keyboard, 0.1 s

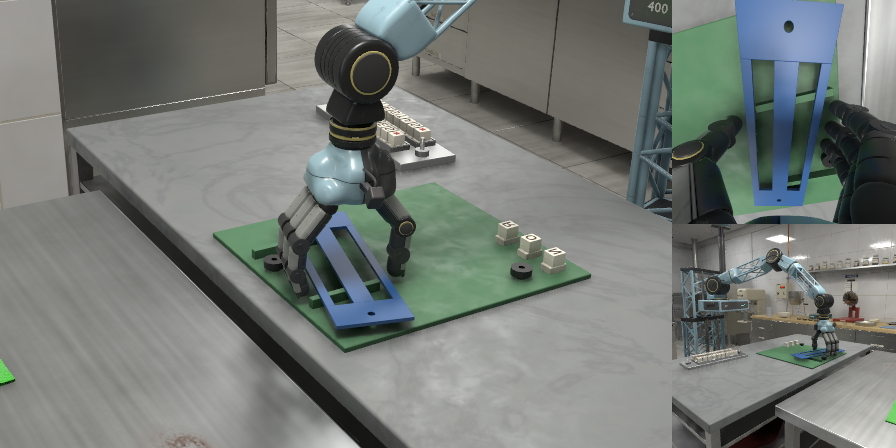R 27 666 1294, -2 100 0, -97 -2 -26, 114, tips 0 -70 176, 30 67 178, 0 67 178, -30 67 178. Camera 702, 1 42 91, 100 -2 0

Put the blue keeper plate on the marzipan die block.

> x3 thumb 0 3 0 middle 0 -2 0 ring 0 -2 0
